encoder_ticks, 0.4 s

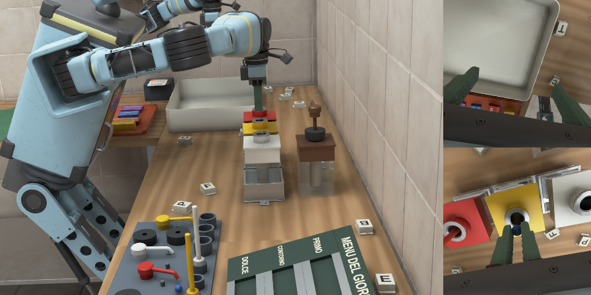R joints 130 29 -99 94 -77 87 -115, 517 -122 212, 0 0 -100, -1 -100 0, 13. L joints 122 78 -72 117 104 -112 41, 383 404 291, 0 0 -100, -2 -100 0, 110. Torso joints 424. Base. Camera 481 -1792 684, -4 94 -33, 100 2 -6
3522,2373,917,3119,1168,3038,737,13,3439,2935,1231,3379,3230,776,2516,110,424,0,0,2048

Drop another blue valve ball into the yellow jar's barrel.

3515,2374,914,3122,1159,3030,739,0,3439,2935,1231,3379,3230,776,2516,110,424,0,0,2048
